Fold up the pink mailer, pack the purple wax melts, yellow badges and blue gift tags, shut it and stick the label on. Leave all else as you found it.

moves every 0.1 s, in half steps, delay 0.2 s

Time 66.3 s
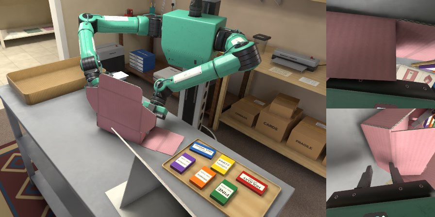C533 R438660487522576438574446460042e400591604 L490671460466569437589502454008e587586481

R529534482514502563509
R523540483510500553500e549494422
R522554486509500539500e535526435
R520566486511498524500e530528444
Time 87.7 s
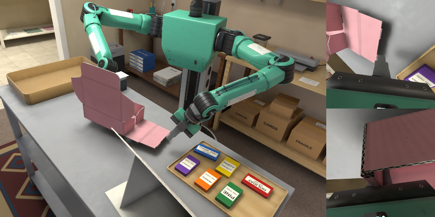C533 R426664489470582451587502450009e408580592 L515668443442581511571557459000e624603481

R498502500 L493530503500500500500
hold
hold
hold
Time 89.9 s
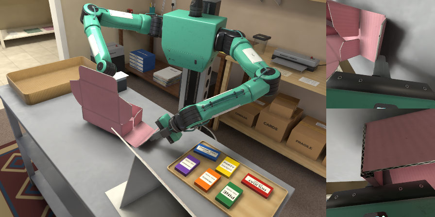C533 R425670490471583452587502450009e408585591 L494672453432570520562570464000e612611479

R502512500 L465472521503500504500e481484497
L462470523503500504500e479482498
L456478525503500504500e480486500
L454488527499496506500e482488499
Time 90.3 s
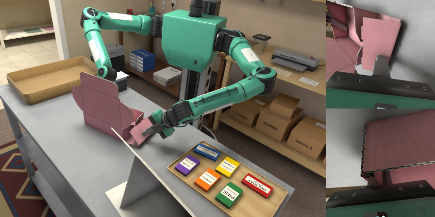C533 R425675489472583452587501450009e408586591 L488669456431569520561571465000e609609479

L467494518496490509518
L509504492494488509500
L551512466491488508536
L558504463491490506500
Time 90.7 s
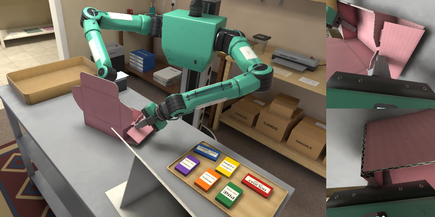C533 R425675489472583452587501450009e408586590 L480664462426565516558574466017e608607478

L538490477493490503513
L499488494e508478501
L467496508498498500500e477480496
L453502519e460488495
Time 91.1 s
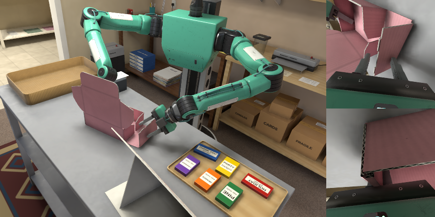C533 R426675489472583452587501450009e408586590 L490664456423563506558574466052e616605479

L449502524500500500497e457490496
L457496520e461484497
L464488517500500502497
L470490512
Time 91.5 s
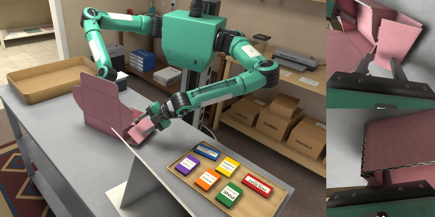C533 R426675489471583452586501450009e408587590 L482663459423564505559573466049e610602478

L473494509
L473498509496496499500
L477502508487490494500
L483506507476490478500e432394517
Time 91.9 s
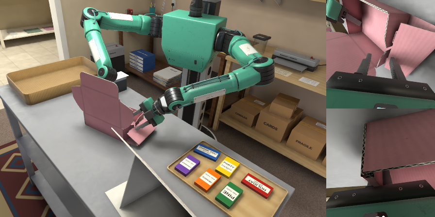C533 R425675489471583452587501450009e408586590 L475660462423564504559574466046e602597478

L488510502464490460504e413394526
L489516498454490450500e407428527
L489518496454492452500e415470522
L493512495472494469500e448492514
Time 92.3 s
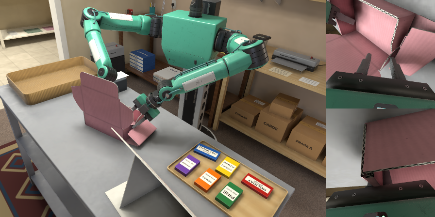C533 R426675489472583452587501450009e408586590 L472661465438577485574552457050e586578483

L497504496490498488500e483500505
hold
hold
hold
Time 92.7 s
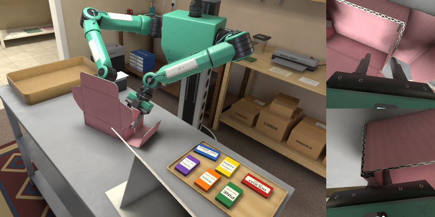C533 R426675489472583452587501450009e408586590 L470663464453583469583529452050e579578485

hold
L541516468481508485504
L577530443464516470500e531508490
L559534454466512472500e520526488
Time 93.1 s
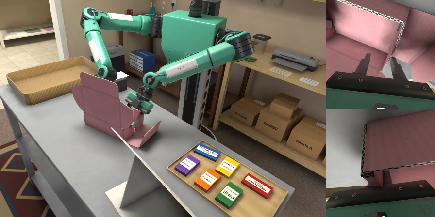C533 R426675489472583452587501450009e408587590 L474664462456583466583523449052e580577484

L521534480478504482492e495532493
L503530493490500490500e487522498
L505524495497500494490e495518497
L507518495e504510497
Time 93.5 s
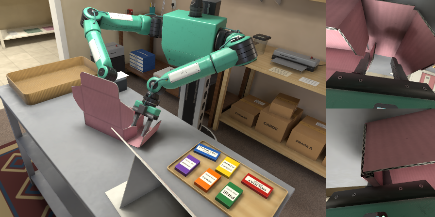C533 R426675489472583452587501450009e408586590 L481670456466582454581501442046e582581483

L507512493500500502492
L505508493
L507506493500500500485
L508504490
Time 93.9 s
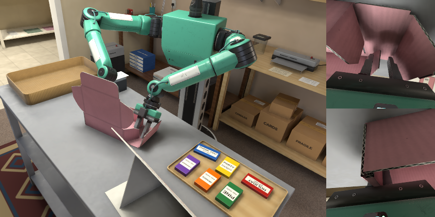C533 R426675489472583452587501450009e408587590 L483673455467582453581500442035e582584482

L510502490500500500480
L507502493
hold
L504502491500496498500
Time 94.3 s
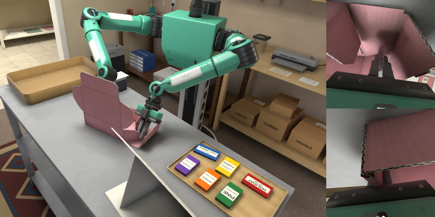C533 R426675489472583452587500450009e408587590 L485673455466582454581500441008e584584482

hold
hold
L502504489498496498508
L502514487
L500524488
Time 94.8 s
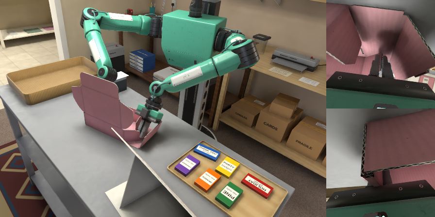C533 R426675489472583452587500450009e408587590 L485673455466582454580500441007e584584482

L499532492
L497536494
L495530495504500499500
hold
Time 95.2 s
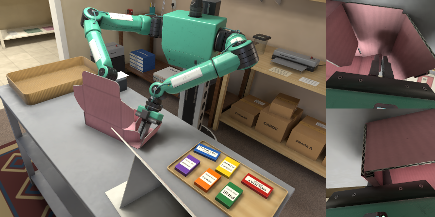C533 R426675489471583452586501449009e408587590 L485674453467581452582499442007e584586482

R500504498500500500500 L500504498500500500500
L500502498
hold
R500504498
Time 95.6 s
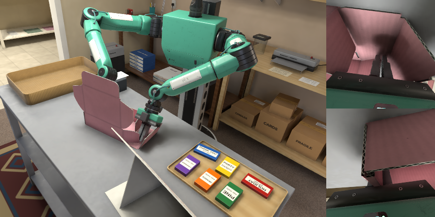C533 R426675490471583452586501449009e408587590 L486677453469583453581498442005e583587482

hold
L500502500
L503488507
L511472516498500500495
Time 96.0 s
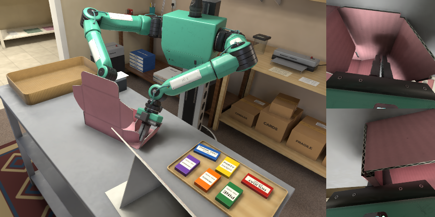C533 R426675490471583453586501449009e408586590 L485676453468582453581498442005e583586481

L519452527
L525440534e534452506
L525434536e534448508
L528438529507500503500e544454508
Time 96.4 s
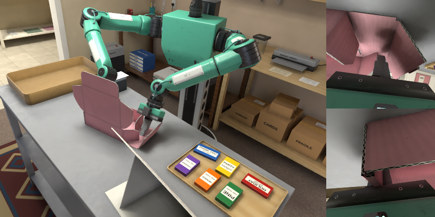C533 R426675490471583452586501449009e408586590 L488670457468582452581498442000e587582482

L535462504527504511500
L542486476546508520500
L548494461556508526500
L543496459556510528500
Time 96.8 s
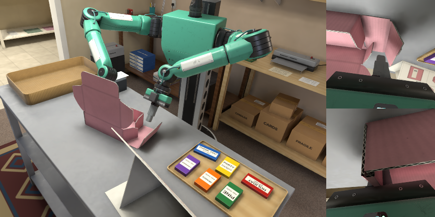C533 R426675490472583452586500449009e408587590 L496657462462585464580510441000e605576482

L537504460554510529500
R498500498 L532516462554510529500
R498484498500500500500 L515536471554510529500
R498466498 L496550480552510527500
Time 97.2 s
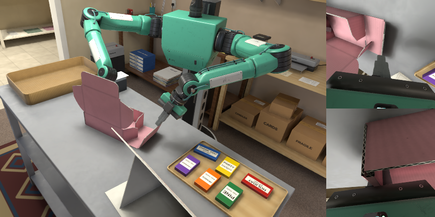C533 R426675490471583452586501449009e408587590 L504656454445584497572545446000e620589481

R498450498 L484558489541508521500
R498444498 L479556494525504514500e467560498
R498452498 L481546497511502506500
R500468500 L487532496
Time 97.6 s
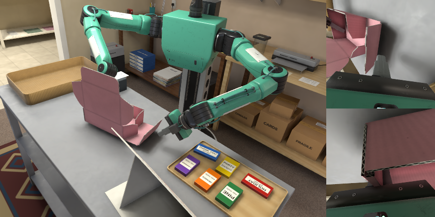C533 R426668489471583453586501449009e408583592 L505665449432567529557574464000e620611480

R500484498 L493518497
hold
hold
hold
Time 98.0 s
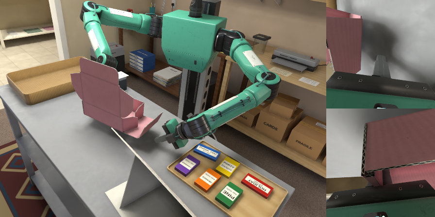C533 R426660489471583452586501449009e408579594 L503672449430564533555577467000e616616480

L500486498
L501468496
L503446495495498497500
L505430495488496492500e518440499
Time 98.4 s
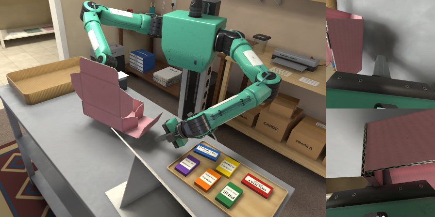C533 R426660489471583453586501449009e408579594 L503668448430564532555577467000e616615480

L507424495477494484500e516418501
L505426495466490480500e515406503
L501424496461488479500e507402507
L498428500463488478500e498406511
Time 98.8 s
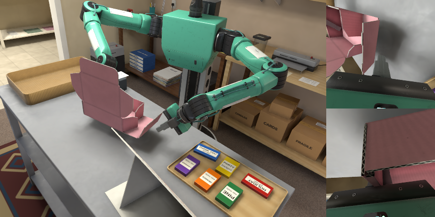C533 R426660489471583453586501449009e408579594 L504654448435573521562567460000e619604480

L478436512463490476500e472402511
L460456524463490476500e450406513
L442482529463488478500e423416514
L436506530463488478500
